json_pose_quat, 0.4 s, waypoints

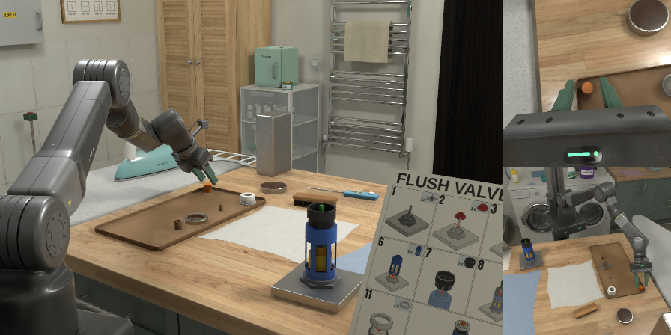R 897 72 906, 57 -21 -80, -35 -94 0, 42. Base. Camera -639 -662 1395, 90 35 -26, 36 -93 -1
{"arm": {"position": [0.897, 0.072, 0.906], "rotation": [0.055, 0.933, -0.167, 0.313], "gripper": 0.042}, "base": [0.000, 0.000, 0.000]}

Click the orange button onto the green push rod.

{"arm": {"position": [0.899, 0.072, 0.893], "rotation": [0.055, 0.933, -0.166, 0.314], "gripper": 0.014}}
